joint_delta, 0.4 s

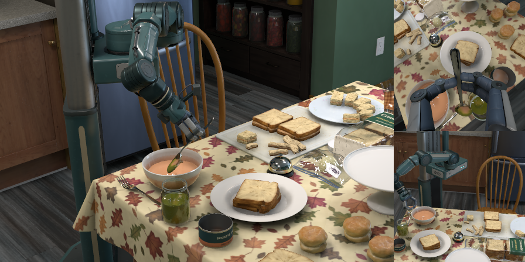R joints 29 73 67 51 39 79 -24, 236 -492 218, 65 6 -76, -1 -100 -9, 5, tips 0 -11 109, 10 8 109, -10 8 109. Torso joints 745. Camera 89 -2007 918, 8 91 -41, 99 -11 -3

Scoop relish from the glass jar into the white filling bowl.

R277785422722574427384495t500504497i500497498m500497498
